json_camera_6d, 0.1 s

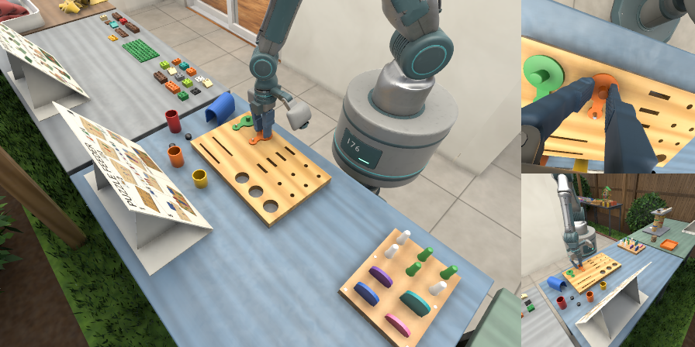R 19 -136 982, 4 68 74, 67 53 -52, 23. Base. Camera 729, 1 -63 -78
{"arm": {"position": [0.019, -0.136, 0.982], "rotation": [0.745, -0.509, 0.431, 0.666, 0.533, -0.522], "gripper": 0.023}, "base": [0.000, 0.000, 0.000]}

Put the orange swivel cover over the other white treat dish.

{"arm": {"position": [0.020, -0.139, 0.978], "rotation": [0.747, -0.508, 0.429, 0.664, 0.534, -0.524], "gripper": 0.029}, "base": [0.000, 0.000, 0.000]}
